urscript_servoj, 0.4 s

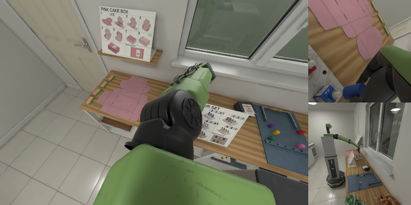R joints -50 65 31 51 44, 73 -739 911, 0 -31 -95, 98 20 -7, 11, tips 15 28 124, 15 64 125, 7 44 63, -10 43 56. Torso joints 841. Base. Head -72 56. Camera 72 -68 1584, 17 -53 -83, -95 -31 0
servoj([-0.8742, 1.1365, 0.5411, 0.8850, 0.7716])
rq_move(226)
set_thumb([0.015, 0.028, 0.124])
set_index([0.015, 0.064, 0.125])
set_middle([0.007, 0.044, 0.063])
set_ring([-0.010, 0.043, 0.056])
set_torso([0.841])
set_base([0.000, 0.000, 0.0000])
set_head([-1.2567, 0.9774])

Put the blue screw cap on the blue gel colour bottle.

servoj([-0.8414, 1.1048, 0.5612, 0.7954, 0.7890])
rq_move(255)
set_thumb([0.016, 0.040, 0.122])
set_index([0.017, 0.052, 0.122])
set_middle([0.007, 0.045, 0.063])
set_base([0.000, 0.000, -0.0002])
